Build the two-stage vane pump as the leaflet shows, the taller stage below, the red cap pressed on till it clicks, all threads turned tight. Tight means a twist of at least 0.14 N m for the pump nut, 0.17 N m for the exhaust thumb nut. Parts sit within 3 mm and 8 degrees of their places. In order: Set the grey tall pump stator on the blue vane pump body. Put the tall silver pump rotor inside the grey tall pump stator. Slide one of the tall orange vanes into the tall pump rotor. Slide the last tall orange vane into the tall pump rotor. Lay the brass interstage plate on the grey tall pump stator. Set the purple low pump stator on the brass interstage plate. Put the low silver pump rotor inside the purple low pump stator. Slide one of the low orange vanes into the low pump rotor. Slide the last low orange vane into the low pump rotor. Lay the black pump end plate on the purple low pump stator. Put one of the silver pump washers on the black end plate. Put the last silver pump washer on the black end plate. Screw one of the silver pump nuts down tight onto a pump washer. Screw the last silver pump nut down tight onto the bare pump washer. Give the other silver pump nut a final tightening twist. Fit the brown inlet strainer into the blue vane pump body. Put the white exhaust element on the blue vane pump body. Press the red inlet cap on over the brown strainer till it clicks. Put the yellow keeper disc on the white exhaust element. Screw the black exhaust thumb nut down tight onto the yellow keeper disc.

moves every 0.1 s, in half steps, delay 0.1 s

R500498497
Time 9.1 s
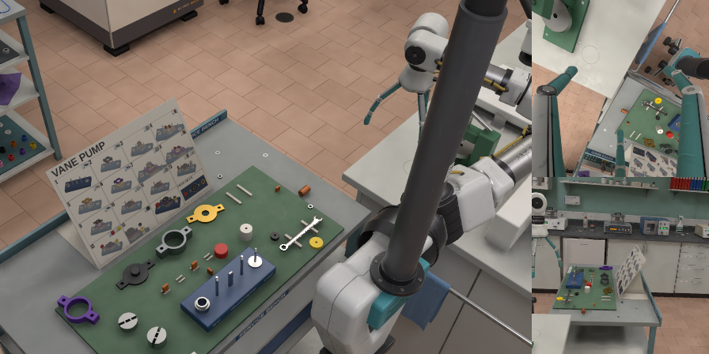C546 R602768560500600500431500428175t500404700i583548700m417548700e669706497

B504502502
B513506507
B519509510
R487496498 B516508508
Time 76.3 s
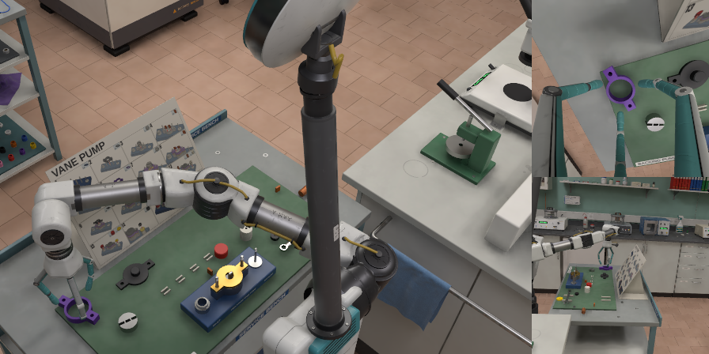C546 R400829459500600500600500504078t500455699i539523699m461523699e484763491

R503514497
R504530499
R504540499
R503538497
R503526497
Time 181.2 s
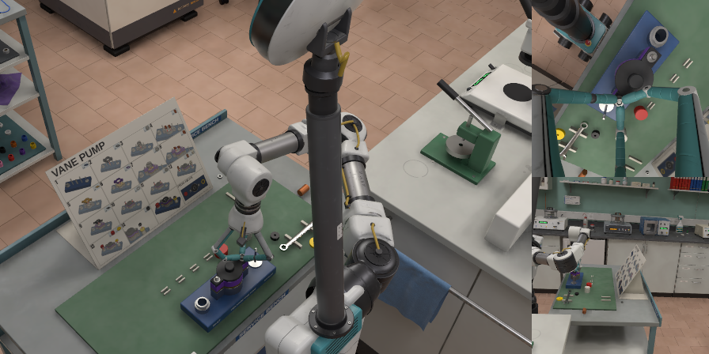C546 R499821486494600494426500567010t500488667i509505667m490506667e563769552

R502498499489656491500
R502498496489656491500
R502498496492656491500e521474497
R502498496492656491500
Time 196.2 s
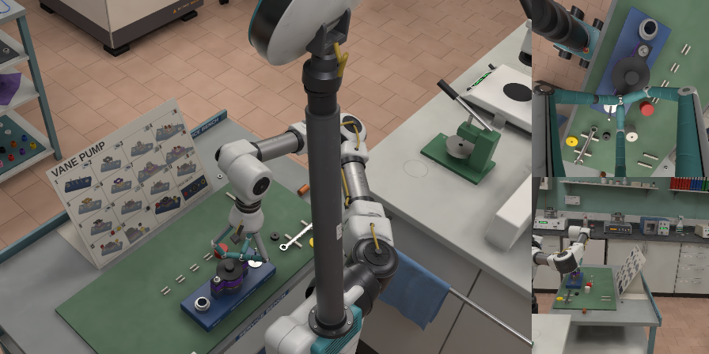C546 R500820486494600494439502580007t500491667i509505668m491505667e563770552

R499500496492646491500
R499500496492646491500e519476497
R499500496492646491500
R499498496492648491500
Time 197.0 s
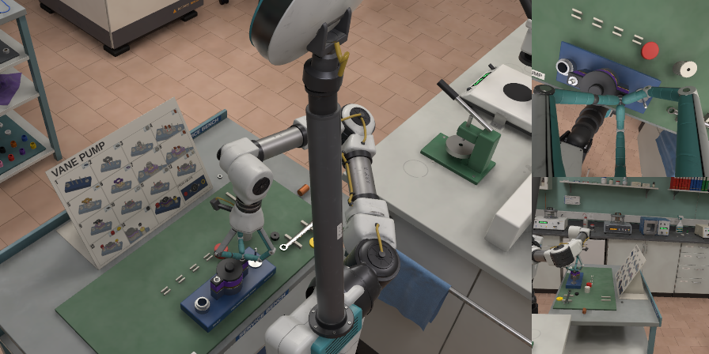C546 R500820486494600493583508555007t500491667i509505667m491505668e567761550

R499500496492646491500e516476494
R499500496492646491500
R499498496492648491500
R497498497492648491500e518474493
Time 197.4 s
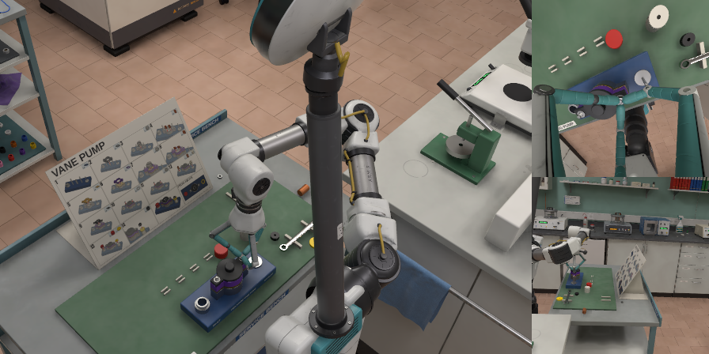C546 R500820486494600493597504477007t500492666i509505667m491506668e569757550

R497500497491646489500
R499500498492646491500
R499500498492646491500e516476491
R499500498492646491500
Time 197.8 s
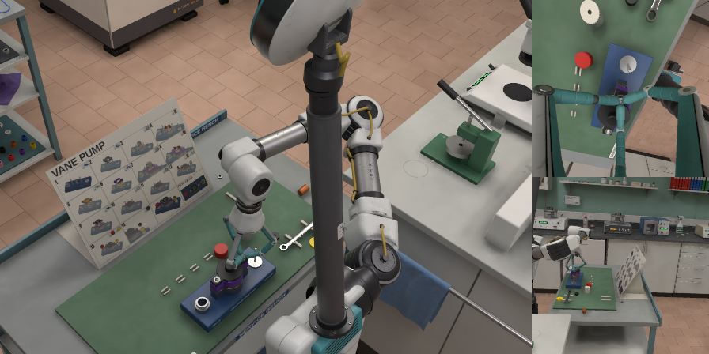C546 R500820485494600493550497413007t500492666i509505667m491505668e570752548

R500498497491646489500
R500498497492640491500t500501500i496498499m504497498e515474490
R500500497494602492500i499499499m501499499
Rt500499500i501500500m499500500
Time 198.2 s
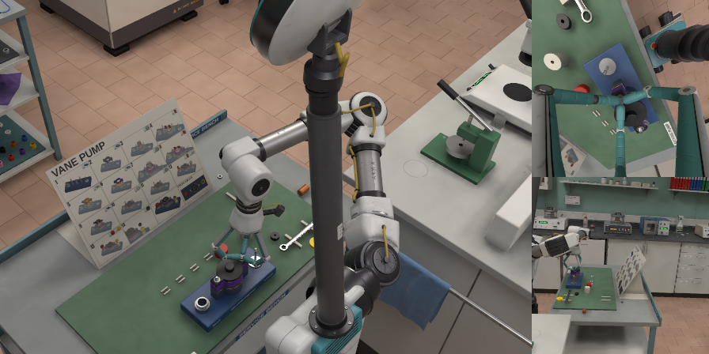C546 R500820485494600494471492404007t500492666i509505668m491506668e572748547

R500500497499524498500t500499500i501501500m499501500
Rt500498500i502502500m498502500
Rt500497500i503502500m497502500
R500498497t500496500
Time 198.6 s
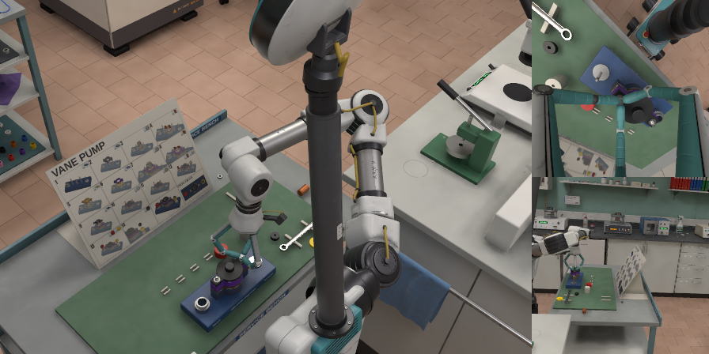C546 R500821486494600494448492415009t500491666i510506668m490506668e572746546

Rm498501500
R500496497500492500500t500498501m499500500
R500494497503454503500
R500492497505412506500e501522507
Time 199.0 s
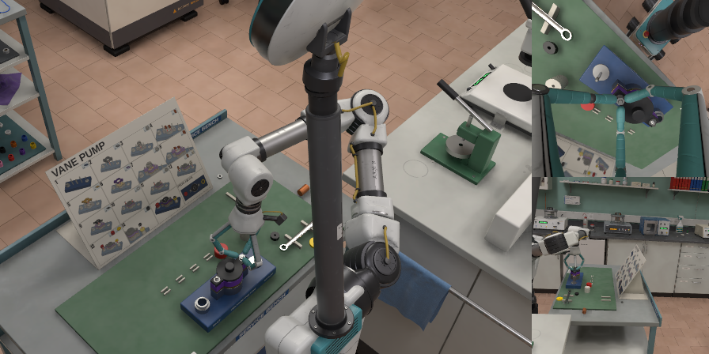C546 R500820486494600494449492415016t500487666i512507668m487508668e572746546

R500492497506378508500t500499501e501526510
R500494497508362509500e498530510
R499496498508356509500
R499498498509354511500
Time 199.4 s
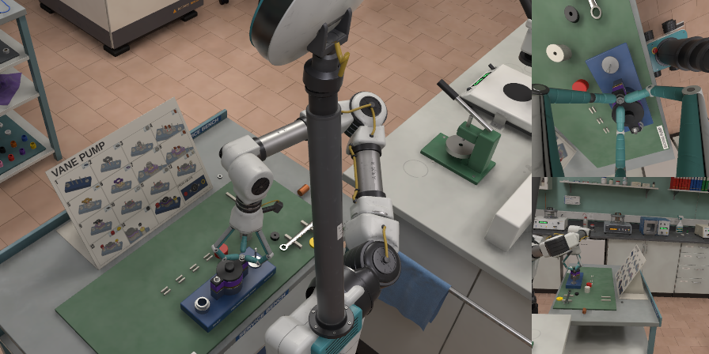C546 R500820485494600493503494400017t500486667i512507668m487508668e571749547

R500498497509354511500e497534508
R500498497511354509500
R500498494511354509500
R499498496509354508500
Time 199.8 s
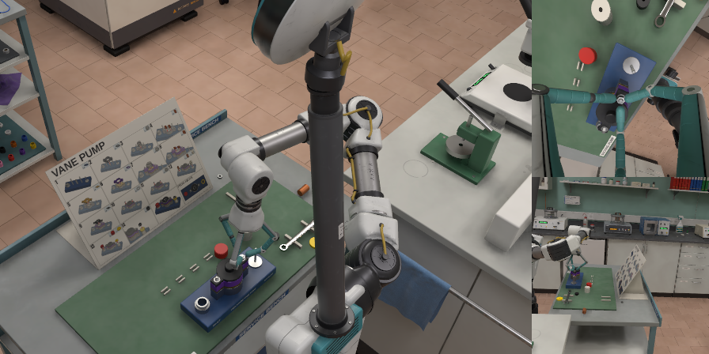C546 R500819486494600493575500434017t500485667i512507668m487508668e570754549

R499498498508354509500e495530507
R500498497508354509500
R500498497508354509500
R500496497509354511500e498532507
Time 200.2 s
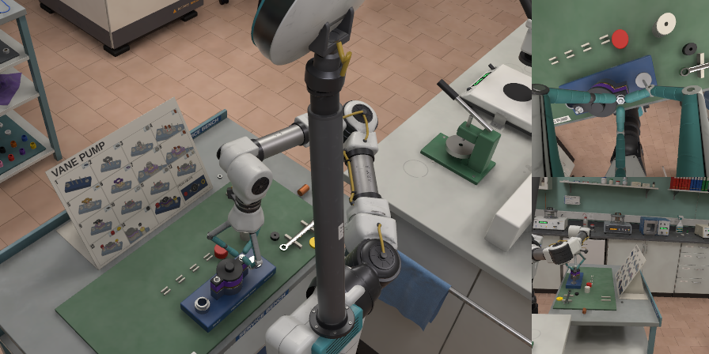C546 R500820486495600494599506509017t500485667i512507668m487508668e567759550

R502498496509354511500
R502498496509354511500e500530506
R500500497509354508500
R499498498509352508500e497526505
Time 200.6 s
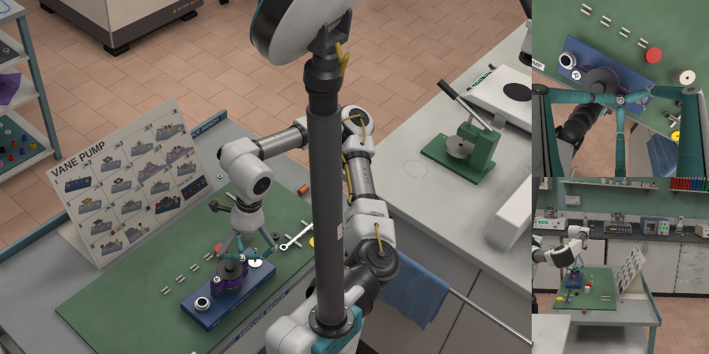C546 R500819486494600494561509579017t500485667i512507668m487508668e566763551

R500498497508352509500
R500498497508354509500
R500498497508354509500
R500498497511354509500e493532504
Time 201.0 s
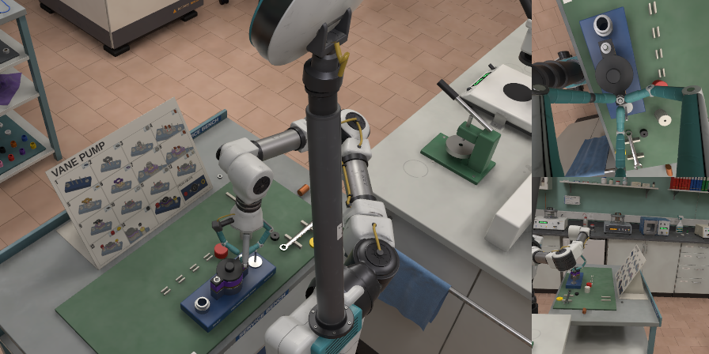C546 R500819486494600493484506599017t500485667i512507668m487508668e564767551

R499498496508354509500e497524503
R502498496508354509500
R500498497508354509500
R500498497508360509500
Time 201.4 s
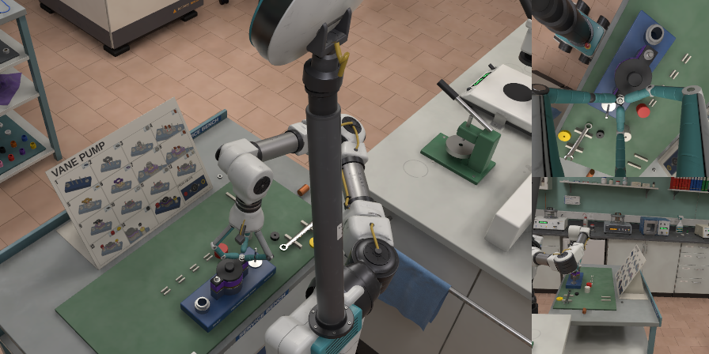C546 R500819486494600493417499556017t500485667i512507668m487508668e562771552

R500498497508398506500
R499498496505442503500
hold
hold
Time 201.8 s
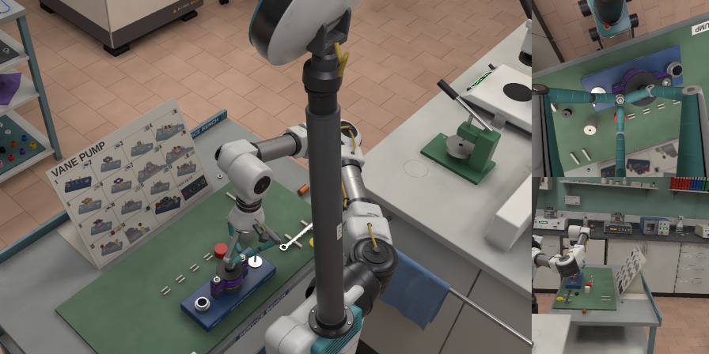C546 R500819486494600494400494497017t500485667i512507668m487508668e560775552

hold
hold
R500502497500510500500
R500506497499518498500t500503500i498498500m503498500
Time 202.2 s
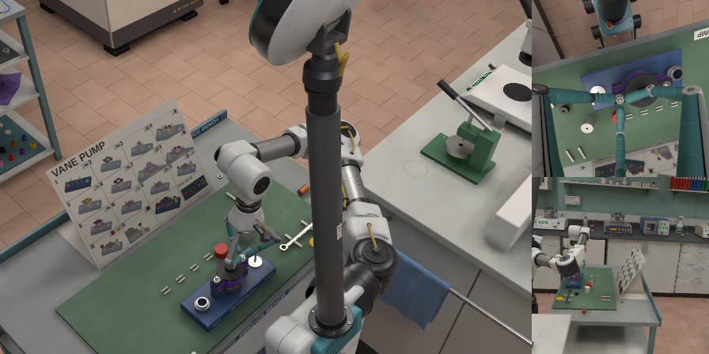C546 R500819486494600494400494494017t500485667i512507668m487508668e559775552

R500506497499518498500t500505500i496497500m505497500e515502503
Rt500505500i496497500
Rt500505500i495498500m505497500
Rt500501500i499500499m501499499
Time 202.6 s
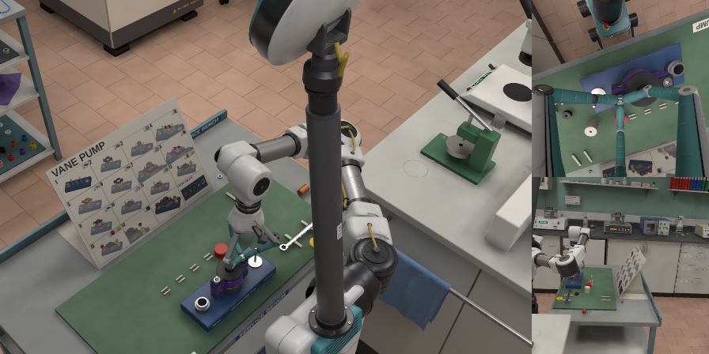C546 R500820486495600494400495502008t500490667i509505668m491505668e560775552

Rt500502498i496498497m504497497
R500500497500508500500t500502498i495497496m506497496
R500500497497548497500
R500498497495594494500e520486502
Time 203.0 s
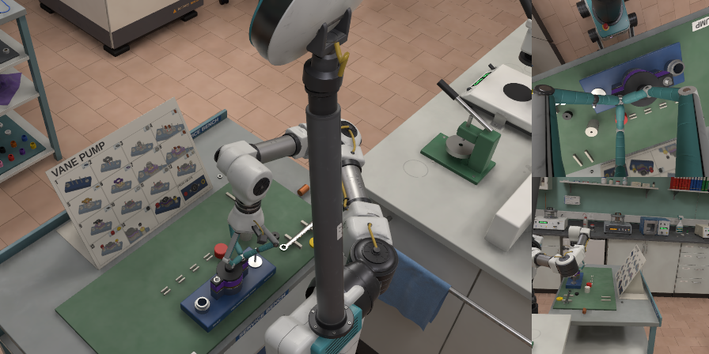C546 R500820486495600494400495505007t500491666i509505668m491505668e560775552

R500498497494630492500m505497497
R500498497492648491500
R500498497492654491500e521476500
R499498496492656491500
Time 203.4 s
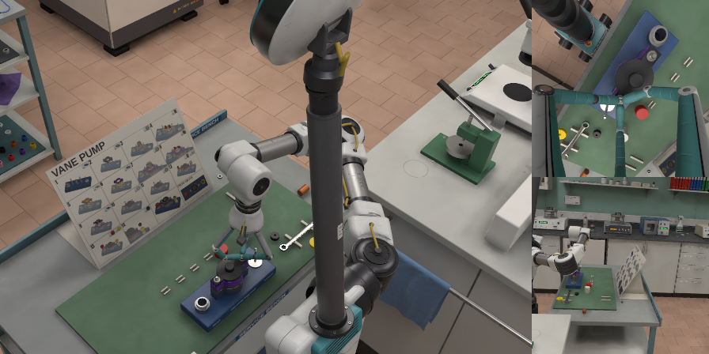C546 R500820486495600494427500568007t500491666i509505667m491505667e562772552

R500498494492656491500e523470499
R500498494492656491500
R499498496491656492500
R499498496492656491500e520478499
